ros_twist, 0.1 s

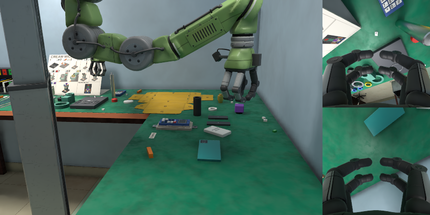R 449 -427 201, 0 0 -100, 90 44 0, 14, tips 18 -15 130, 18 15 130, -18 14 130, -18 -14 130. L 182 682 138, -13 -7 -99, 43 -90 1, 10, tips 18 13 131, 18 -13 131, -18 -13 131, -18 12 130. Base. Camera -1 -1049 398, 32 91 -27, 94 -34 -3

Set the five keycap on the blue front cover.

right_twist: {linear: {x: 0.000, y: 0.000, z: 0.000}, angular: {x: 0.00, y: 0.00, z: 0.00}}
right_gripper: {position: 0.014}
right_thumb: {thumb_x: 0.000, thumb_y: 0.000, thumb_z: 0.000}
right_index: {index_x: 0.000, index_y: 0.000, index_z: 0.000}
right_middle: {middle_x: 0.000, middle_y: 0.000, middle_z: 0.000}
right_ring: {ring_x: 0.000, ring_y: 0.000, ring_z: 0.000}
left_twist: {linear: {x: -0.001, y: -0.008, z: -0.099}, angular: {x: 0.00, y: 0.00, z: 0.00}}
left_gripper: {position: 0.010}
left_thumb: {thumb_x: 0.000, thumb_y: 0.000, thumb_z: 0.000}
left_index: {index_x: 0.000, index_y: 0.000, index_z: 0.000}
left_middle: {middle_x: 0.000, middle_y: 0.000, middle_z: 0.000}
left_ring: {ring_x: 0.000, ring_y: 0.000, ring_z: 0.000}
cmd_vel: {linear: {x: 0.000, y: 0.000}, angular: {z: 0.00}}
